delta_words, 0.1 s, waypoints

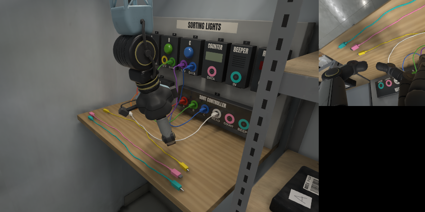R 37 336 550, 33 93 19, -18 -14 97, 20, tips 0 -23 157, 30 125 157, 0 20 160, -30 124 158. Camera 447, 1 40 92, 100 -3 0

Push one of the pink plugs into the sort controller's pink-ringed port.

R left 4 down 15 near 42 cw 9 close 1t500501499i500500500m500500500r500501500
